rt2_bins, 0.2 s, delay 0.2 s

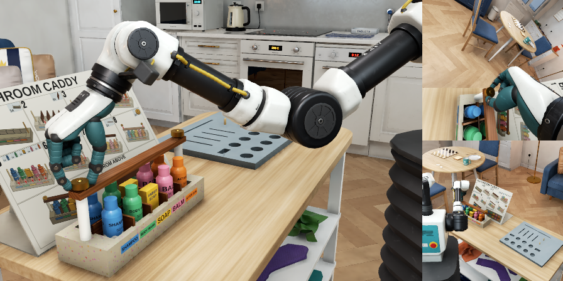R 702 -164 156, -1 0 -100, 95 31 -1, 10, tips 15 31 124, 16 67 125, 7 45 70, -10 41 62, -22 41 56. Base. Camera 655 492 429, -23 -92 -32, -97 24 -1

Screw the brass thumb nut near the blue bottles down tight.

0 128 128 128 128 128 128 209 123 128 128 133 128 128 128 128 128 128 128 128 128 128 128 128 128 128
